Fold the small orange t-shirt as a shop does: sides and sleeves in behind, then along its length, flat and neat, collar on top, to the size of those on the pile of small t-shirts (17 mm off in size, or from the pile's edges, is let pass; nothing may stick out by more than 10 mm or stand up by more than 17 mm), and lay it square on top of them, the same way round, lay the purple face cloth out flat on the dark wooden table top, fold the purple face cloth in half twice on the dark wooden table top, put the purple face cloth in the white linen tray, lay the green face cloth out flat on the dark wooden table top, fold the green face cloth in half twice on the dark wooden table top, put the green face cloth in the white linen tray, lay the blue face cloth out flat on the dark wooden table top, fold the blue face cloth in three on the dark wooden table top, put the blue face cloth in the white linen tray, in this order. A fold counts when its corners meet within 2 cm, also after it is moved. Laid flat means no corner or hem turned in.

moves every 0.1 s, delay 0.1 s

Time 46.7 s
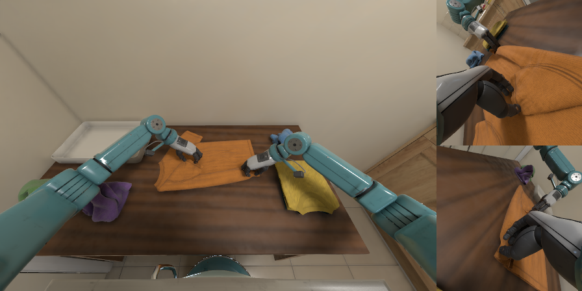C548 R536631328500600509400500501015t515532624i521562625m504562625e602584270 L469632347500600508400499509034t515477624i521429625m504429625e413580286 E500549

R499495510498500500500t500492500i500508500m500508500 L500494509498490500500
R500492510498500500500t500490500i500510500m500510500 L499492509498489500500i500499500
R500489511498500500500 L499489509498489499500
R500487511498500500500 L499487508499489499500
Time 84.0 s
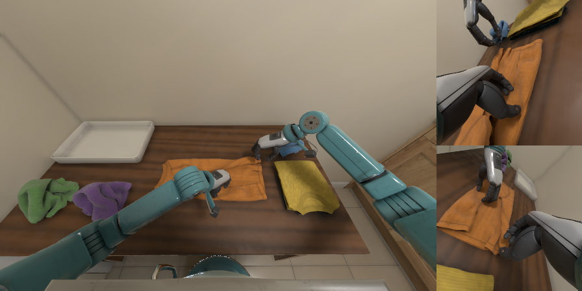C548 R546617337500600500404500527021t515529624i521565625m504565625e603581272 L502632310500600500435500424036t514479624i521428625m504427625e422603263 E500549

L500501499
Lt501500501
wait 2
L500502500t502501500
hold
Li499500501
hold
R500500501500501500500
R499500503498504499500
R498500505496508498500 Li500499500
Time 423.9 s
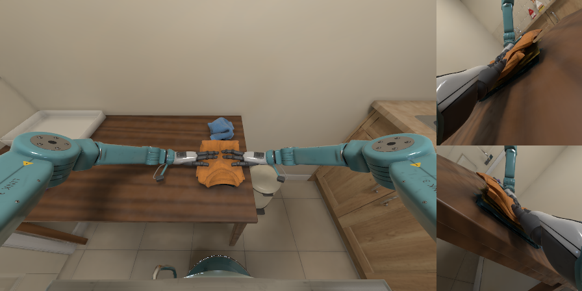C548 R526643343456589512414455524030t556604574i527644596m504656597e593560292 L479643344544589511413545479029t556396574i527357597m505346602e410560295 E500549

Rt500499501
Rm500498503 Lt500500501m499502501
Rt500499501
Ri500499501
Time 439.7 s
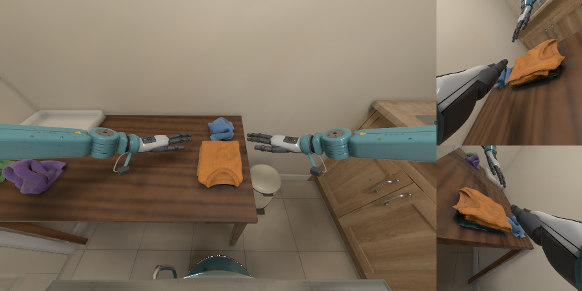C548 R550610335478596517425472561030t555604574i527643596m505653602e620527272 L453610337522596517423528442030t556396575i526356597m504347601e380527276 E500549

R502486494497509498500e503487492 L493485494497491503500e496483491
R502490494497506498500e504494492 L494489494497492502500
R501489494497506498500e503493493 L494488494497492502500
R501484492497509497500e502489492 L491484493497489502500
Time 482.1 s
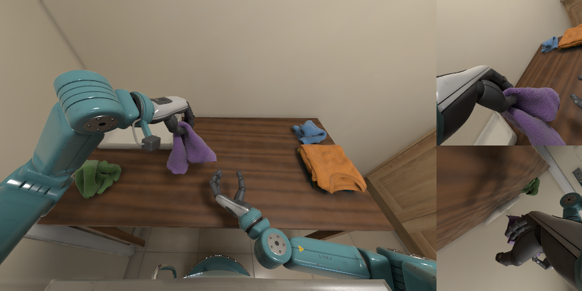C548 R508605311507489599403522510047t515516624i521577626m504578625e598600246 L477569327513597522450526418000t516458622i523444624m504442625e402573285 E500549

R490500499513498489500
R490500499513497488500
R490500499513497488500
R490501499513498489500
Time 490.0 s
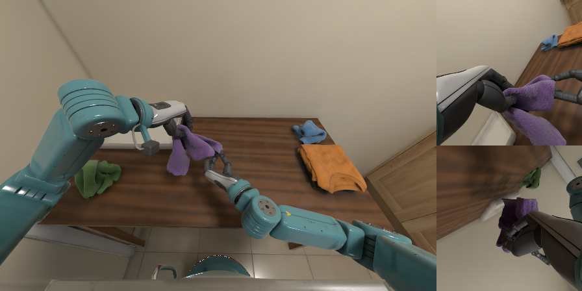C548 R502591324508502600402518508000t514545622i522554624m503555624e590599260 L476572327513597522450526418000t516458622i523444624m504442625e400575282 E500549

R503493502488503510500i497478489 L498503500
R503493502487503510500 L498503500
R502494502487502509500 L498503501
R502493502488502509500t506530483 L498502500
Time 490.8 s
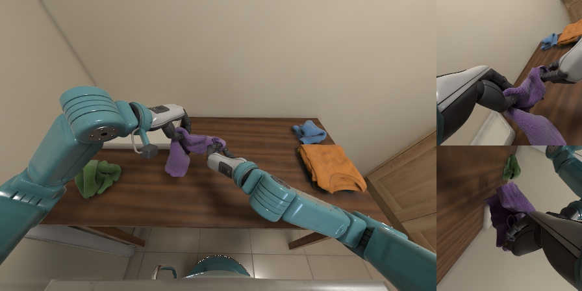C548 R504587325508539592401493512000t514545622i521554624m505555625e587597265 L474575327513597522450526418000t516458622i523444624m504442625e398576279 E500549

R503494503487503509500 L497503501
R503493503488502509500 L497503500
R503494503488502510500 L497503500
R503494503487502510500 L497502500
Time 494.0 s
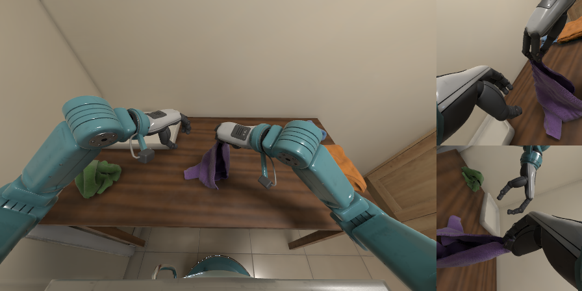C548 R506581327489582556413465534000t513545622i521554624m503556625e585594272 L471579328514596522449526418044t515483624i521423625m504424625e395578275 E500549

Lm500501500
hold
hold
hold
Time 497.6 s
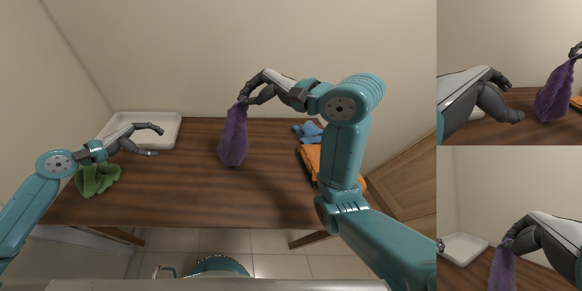C548 R518552338431568526499464593000t513545622i521554624m503556625e575593277 L451585330586550511498525403063t515492624i521414625m504414625e386591236 E500549

R501498501498502504500
L500502500
hold
hold
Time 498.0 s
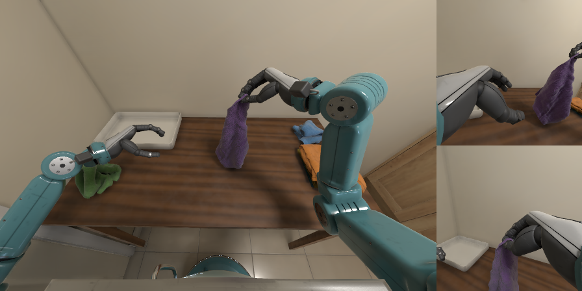C548 R518551338430566526502465594000t513545622i521554624m503556625e575593277 L451587330587549511498525403063t515492624i521414625m504414625e387592236 E500549

hold
hold
R499500500
hold
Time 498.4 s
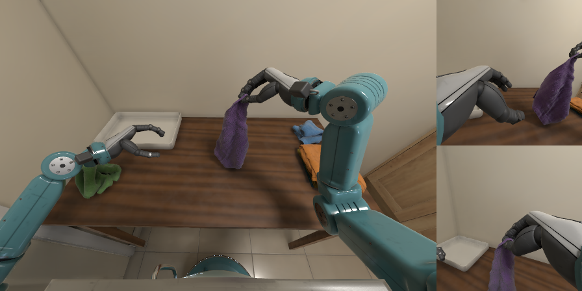C548 R518551338430566526502465594000t513545622i521554624m503556625e575593277 L451587330587549511498525403063t515492624i521414625m504414625e387592236 E500549

hold
hold
hold
hold
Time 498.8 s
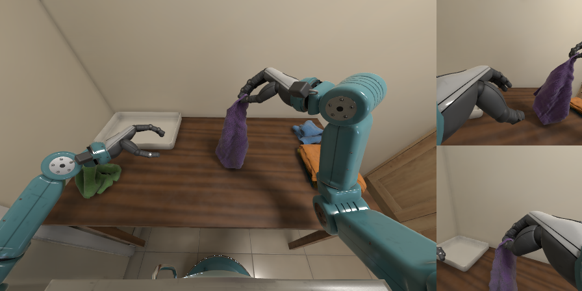C548 R518551338430566526502465594000t513545622i521554624m503556625e575593277 L451587330587549511498525403063t515492624i521414625m504414625e387592236 E500549

hold
hold
hold
hold
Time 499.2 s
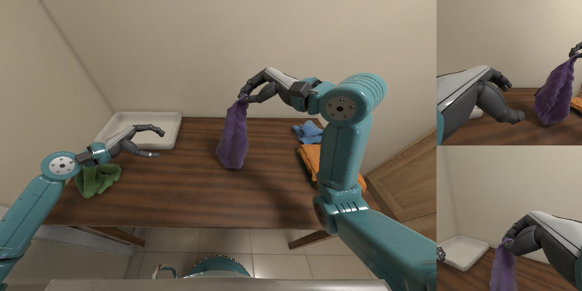C548 R518551338430566526502465594000t513545622i521554624m503556625e575593277 L451587330587549511498525403063t515492624i521414625m504414625e387592236 E500549

hold
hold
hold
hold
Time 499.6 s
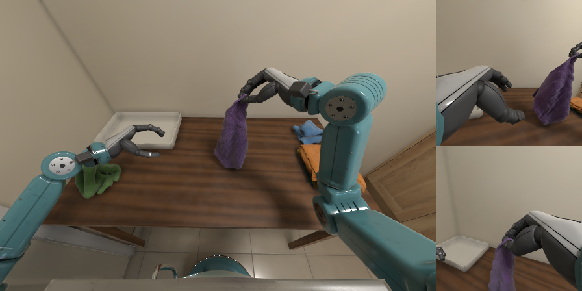C548 R518551338430566526502465594000t513545622i521554624m503556625e575593277 L451587330587549511498525403063t515492624i521414625m504414625e387592236 E500549

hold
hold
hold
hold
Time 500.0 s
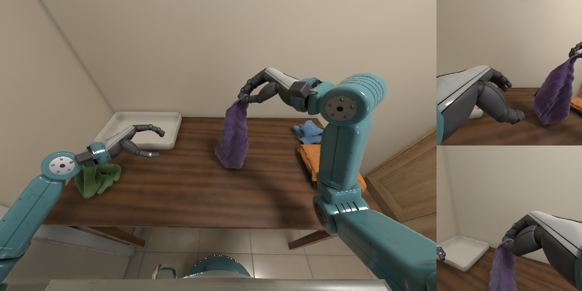C548 R518551338430566526502465594000t513545622i521554624m503556625e575593277 L451587330587549511498525403063t515492624i521414625m504414625e387592236 E500549

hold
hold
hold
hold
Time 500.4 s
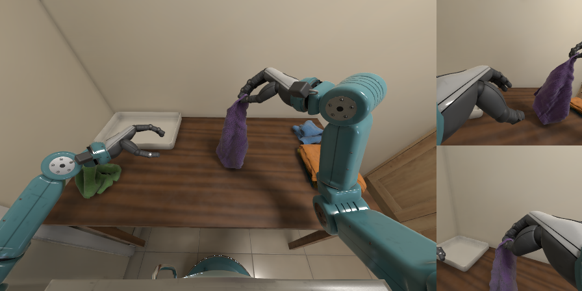C548 R518551338430566526502465594000t513545622i521554624m503556625e575593277 L451587330587549511498525403063t515492624i521414625m504414625e387592236 E500549

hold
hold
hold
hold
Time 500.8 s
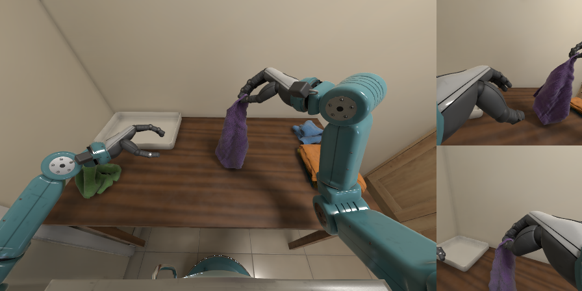C548 R518551338430566526502465594000t513545622i521554624m503556625e575593277 L451587330587549511498525403063t515492624i521414625m504414625e387592236 E500549

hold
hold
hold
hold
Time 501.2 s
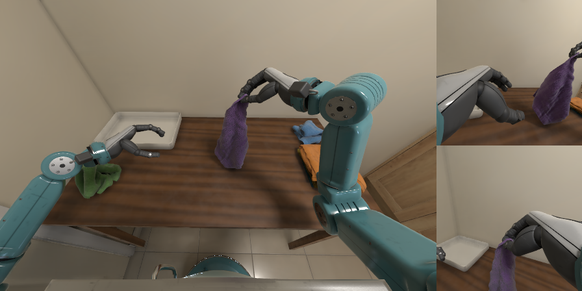C548 R518551338430566526502465594000t513545622i521554624m503556625e575593277 L451587330587549511498525403063t515492624i521414625m504414625e387592236 E500549

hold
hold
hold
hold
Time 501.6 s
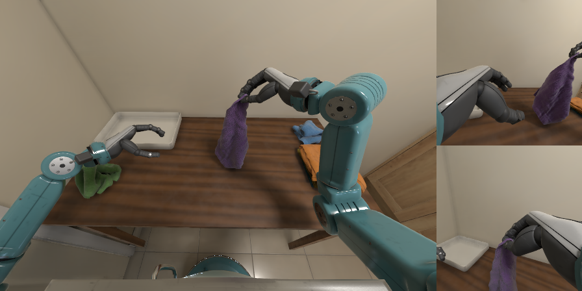C548 R518551338430566526502465594000t513545622i521554624m503556625e575593277 L451587330587549511498525403063t515492624i521414625m504414625e387592236 E500549

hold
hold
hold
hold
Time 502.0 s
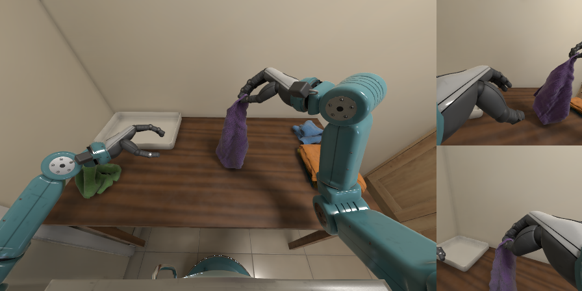C548 R518551338430566526502465594000t513545622i521554624m503556625e575593277 L451587330587549511498525403063t515492624i521414625m504414625e387592236 E500549

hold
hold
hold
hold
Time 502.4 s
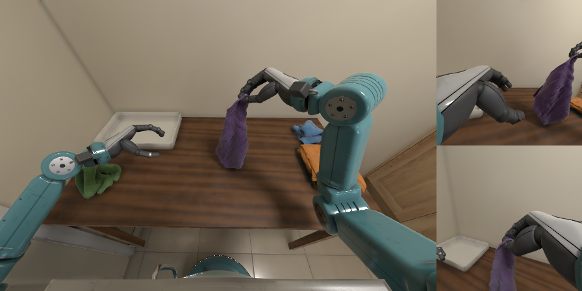C548 R518551338430566526502465594000t513545622i521554624m503556625e575593277 L451587330587549511498525403063t515492624i521414625m504414625e387592236 E500549

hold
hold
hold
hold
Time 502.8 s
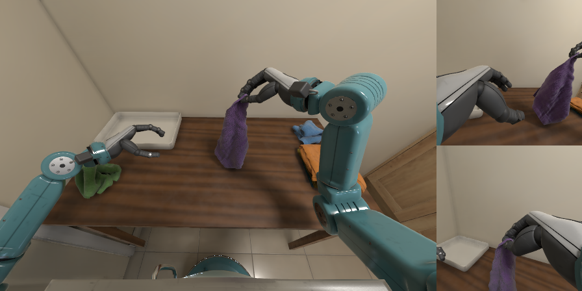C548 R518551338430566526502465594000t513545622i521554624m503556625e575593277 L451587330587549511498525403063t515492624i521414625m504414625e387592236 E500549

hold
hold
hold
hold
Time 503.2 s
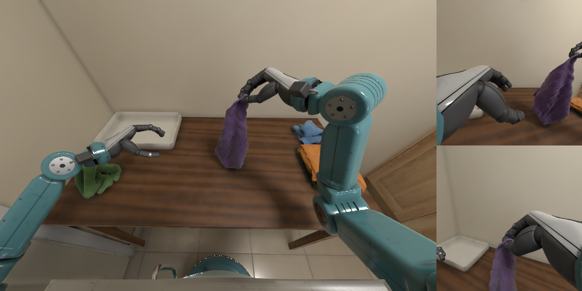C548 R518551338430566526502465594000t513545622i521554624m503556625e575593277 L451587330587549511498525403063t515492624i521414625m504414625e387592236 E500549

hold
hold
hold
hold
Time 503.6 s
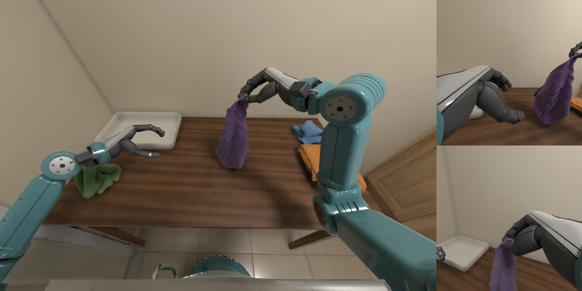C548 R518551338430566526502465594000t513545622i521554624m503556625e575593277 L451587330587549511498525403063t515492624i521414625m504414625e387592236 E500549

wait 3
R500499500500498499500
R499499500501496498500
R500499500503492497500
R499499500504490497500
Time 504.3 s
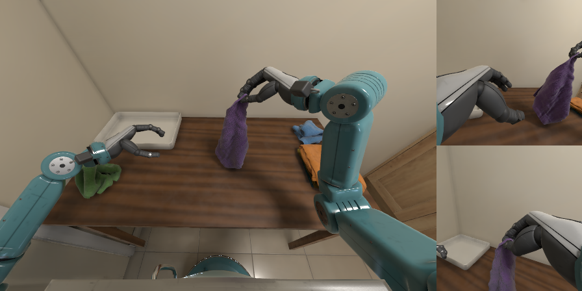C548 R518551338430568523495464593000t513545622i521554624m503556625e576592278 L451587330587549511498525403063t515492624i521414625m504414625e387592236 E500549

R500498500503489497500
R499498500503489496500
R499498500504488496500
R499499500504488496500
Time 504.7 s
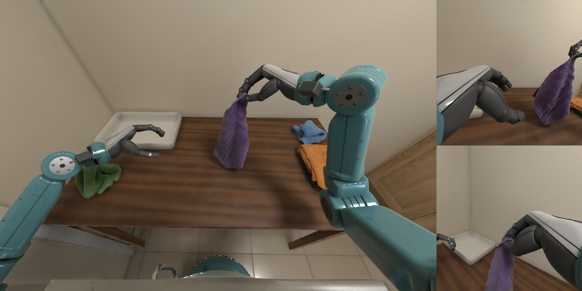C548 R517551338431571515478460589000t513545622i521553624m503556625e579589279 L451587330587549511498525403063t515492624i521414625m504414625e387592236 E500549

R499499500503488496500
R499499500503489496500
R499498500504489496500
R499499499504488496500
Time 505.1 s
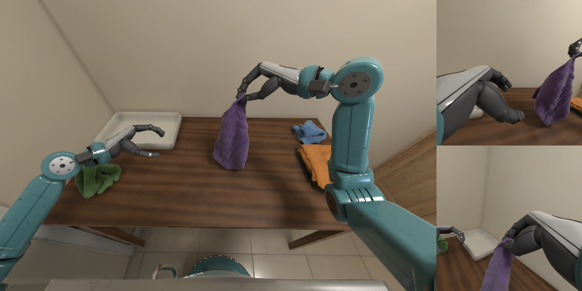C548 R517550338433574508463458583000t513545622i521553624m503556625e581587281 L451587330587549511498525403063t515492624i521414625m504414625e387592236 E500549

R498499499504488496500
R498499500503489496500
R498498500503489495500
R499498500504488495500
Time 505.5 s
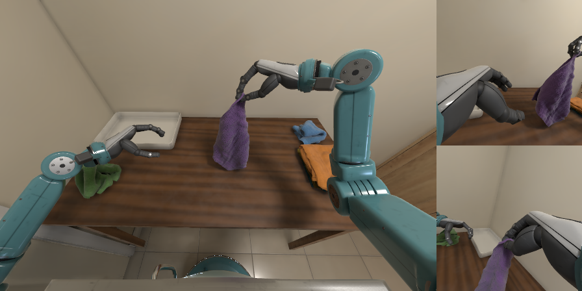C548 R516550337437578500446457572000t512546622i521553624m503556625e582582285 L451587330587549511498525403063t515492624i521414625m504414625e387592236 E500549

R499498500504488496500i498479489
R499499500503489496500
R498498499503489496500
R498498499504488496500
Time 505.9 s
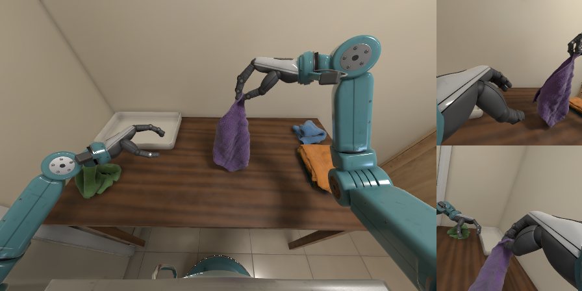C548 R516550337443582494432457559000t513546622i522552624m503556625e582578288 L451587330587549511498525403063t515492624i521414625m504414625e387592236 E500549

R498499499504488496500
R498498500504489496500
R498498500503489496500
R499499500503488495500
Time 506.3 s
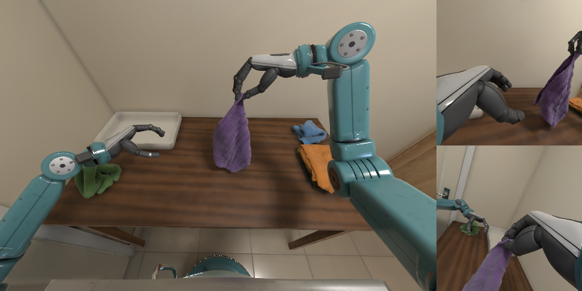C548 R515549336449585489421458545000t512546622i522552624m503556625e580573292 L451587330587549511498525403063t515492624i521414625m504414625e387592236 E500549

R499499499504488495500
R498499499504489496500
R498499499503491497500
R499498500502493498500
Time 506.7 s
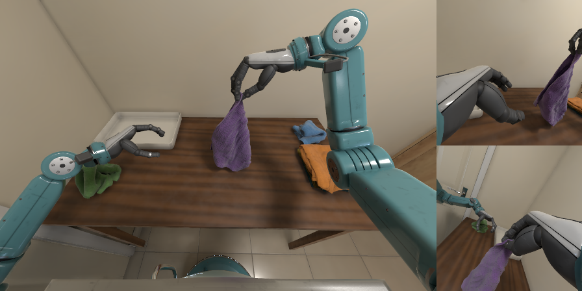C548 R515549336456589486413461530000t512546622i522552624m503556625e578568295 L451587330587549511498525403063t515492624i521414625m504414625e387592236 E500549

hold
hold
hold
hold
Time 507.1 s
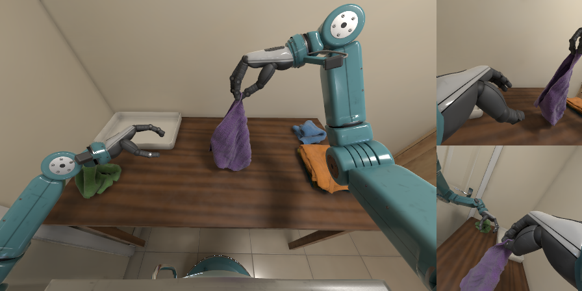C548 R515548336457589485411462527000t512546622i522552624m503556625e578567295 L451587330587549511498525403063t515492624i521414625m504414625e387592236 E500549

hold
hold
hold
hold
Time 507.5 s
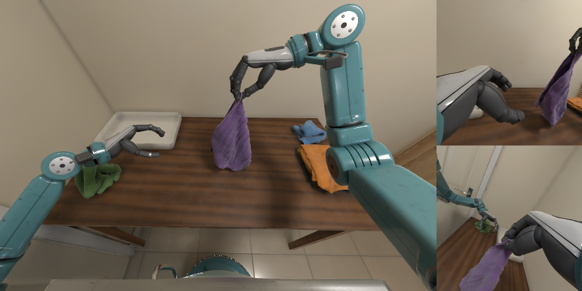C548 R515549336457589485411462527000t512546622i522552624m503556625e578567295 L451587330587549511498525403063t515492624i521414625m504414625e387592236 E500549

hold
hold
hold
L504505503500501498500t500493500i500506500m500505500
L509512506499501495500
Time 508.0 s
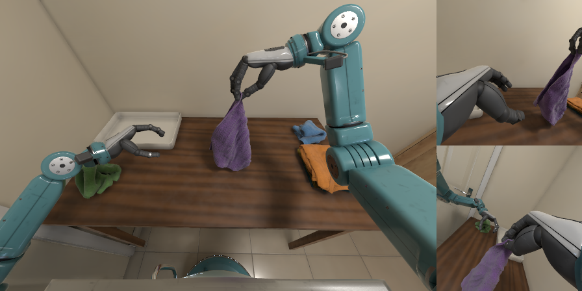C548 R515549336457589485411462527000t512546622i522552624m503556625e578567295 L451587330587549511498525403062t515492624i521415625m504414625e388592236 E500549

L515519509498502492500t500493500i500506500m500505500
L519523512497502489500t500499500i500501500m500500501
L521525513497503488500t500491500i500506500m500503500
L521526514497503488500t500499500i500502500m500502500
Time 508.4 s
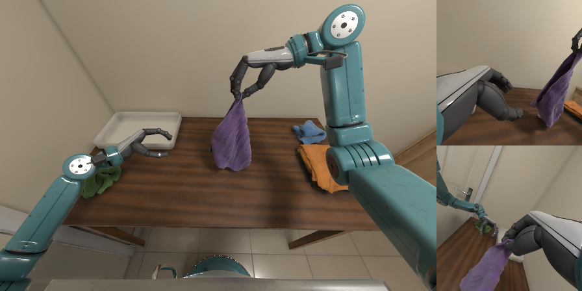C548 R515549336457589485411462527000t512546622i522552624m503556625e578567295 L458594334593537507498522402050t515485624i521421625m504419626e397599240 E500549

L521526513497502489500t500493499i500505499m500504499
L521525513497502489500t500503500i500499500m500501500
L517521510498502491500
L513515508499501493500
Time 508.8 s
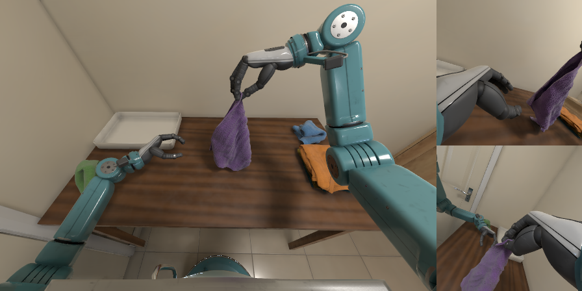C548 R515549336457589485411462527000t512546622i522552624m503556625e578567295 L466603338597523502498519402042t515480624i521425625m504422625e407604243 E500549

L507508504
hold
hold
hold
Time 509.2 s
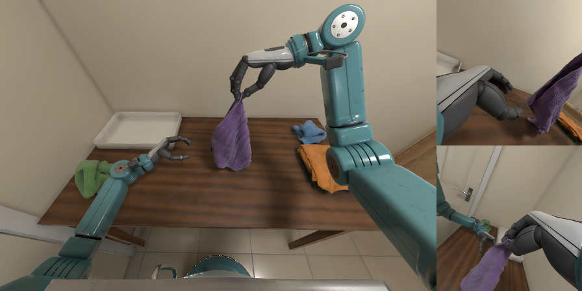C548 R515549336457589485411462527000t512546622i522552624m503556625e578567295 L470607340598517501498518402047t515484624i521423625m504422625e413606245 E500549

hold
hold
L498501500
hold
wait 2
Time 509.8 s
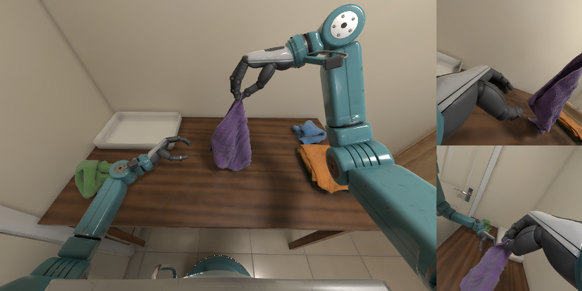C548 R515549336457589485411462527000t512546622i522552624m503556625e578567295 L469607340598517501498518402047t515484624i521423625m504422625e413606245 E500549

hold
Le489496502
Le480491503
L500500500e477489504
L500500499t500497500i500503500m500503500e480489503
